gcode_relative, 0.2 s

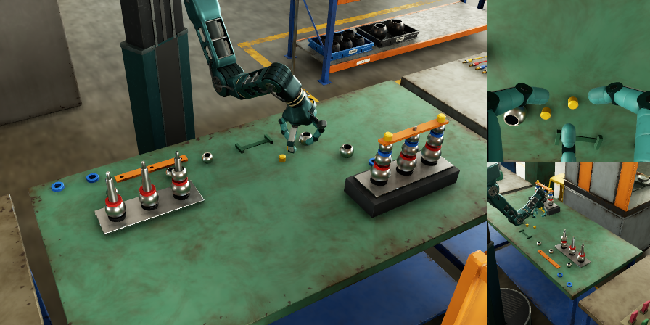R 535 -83 907, 0 -1 -100, -71 -71 1, 54, tips 0 -35 140, 31 18 140, -31 18 140. Base. Camera 1148 -1167 1806, -47 63 -62, 80 60 0

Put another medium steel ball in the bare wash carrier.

G91 G1 X-9.7 Y46.0 Z-10.3 A-0.1 B0.0 C6.5 S54.0
